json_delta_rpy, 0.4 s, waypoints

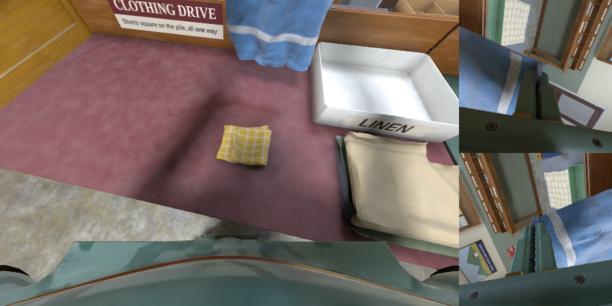R 636 -237 570, 84 -20 -50, -49 11 -87, 3. L 690 -5 566, 84 -19 -50, 49 -11 86, 3. Base. Head 0 62. Camera 198 0 406, 47 0 -88, 0 -100 0

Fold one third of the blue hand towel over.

{"right": {"position": {"x": -0.1, "y": -0.6, "z": -0.5}, "rotation": {"roll": 0.0, "pitch": -0.1, "yaw": 0.0}}, "left": {"position": {"x": 0.7, "y": 1.0, "z": 0.1}, "rotation": {"roll": 0.0, "pitch": 0.0, "yaw": 0.2}, "grip": 0.00}, "base": {"forward": 0.0, "left": -0.1, "turn_left": 0.0}}
